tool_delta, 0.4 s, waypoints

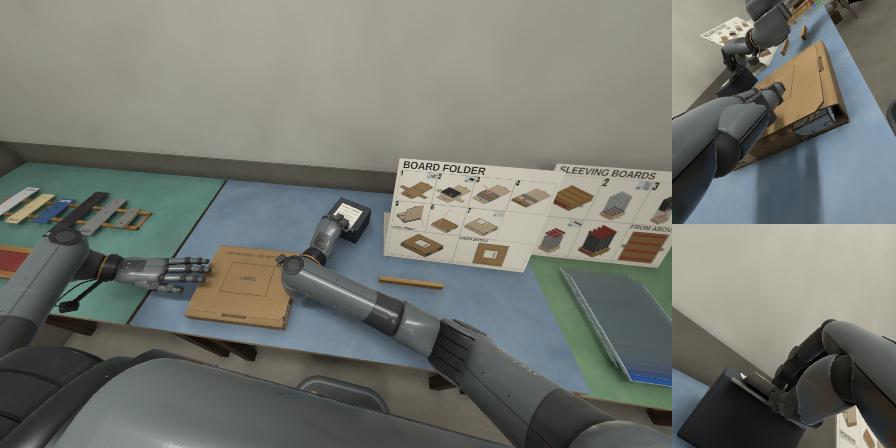R 3 527 438, 41 56 72, 27 -83 49, 0, tips 17 39 123, 24 53 124, 6 52 124, -13 50 121. L -440 592 265, 25 97 5, -95 26 -20, 28, tips 58 -103 74, 33 -143 96, 6 -153 101, -22 -144 97. Base. Head 12 50. Camera 1420, 0 77 64, 100 0 0

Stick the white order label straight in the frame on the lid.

R504528479492516490500t501509497i500497499m500496499r500498499 L500500500i500500500m500500500r500501501 B500500500 E499500
